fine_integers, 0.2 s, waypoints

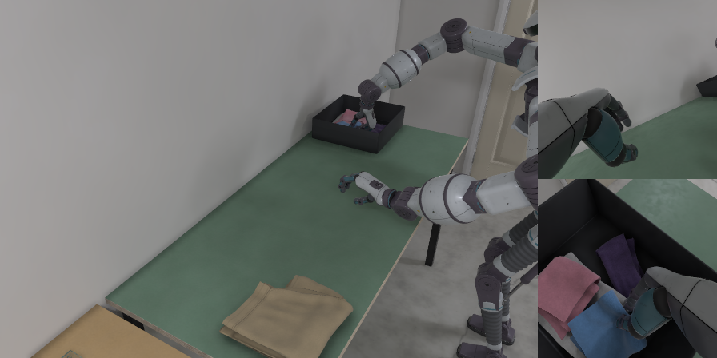R 840 -189 873, 70 0 -71, -69 -25 -68, 1, tips 28 39 154, 30 63 155, 8 59 153. L 558 484 966, 64 -24 -73, -74 2 -67, 40, tips 21 -28 154, 30 -88 155, 6 -88 154. Base. Camera 28 1832 1905, 47 -71 -52, -84 -54 -2
84034,-18918,87331,-20088,15637,-8259,120,2757,3940,15391,2974,6331,15509,842,5869,15312,55849,48377,96638,-17525,19701,-9274,3977,2122,-2789,15359,2973,-8796,15455,574,-8817,15448,0,0,0

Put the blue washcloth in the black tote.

84034,-18918,87932,-20097,15619,-8264,0,2357,5540,14791,2974,6031,15209,642,6669,15212,55845,48379,96644,-17500,19720,-9287,3984,2140,-2784,15356,2970,-8802,15453,577,-8824,15444,-3,-7,1
